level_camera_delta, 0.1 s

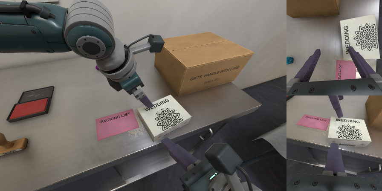R 61 299 112, -39 57 72, 88 0 47, 0. L -3 258 251, 29 89 35, 46 19 -87, 80. Camera 333, 0 73 68, 100 0 0

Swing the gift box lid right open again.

R494504511500500500500 L487507512501500501500
